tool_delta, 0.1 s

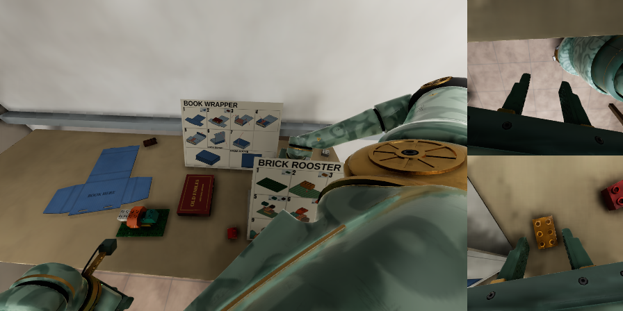R 246 558 422, 13 94 31, 92 0 -39, 48. L -277 510 -10, 0 100 0, 94 0 -34, 42. Base. Head -41 49. Camera 593, 0 75 66, 100 0 0

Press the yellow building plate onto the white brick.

R493501515500500500500 B500500500
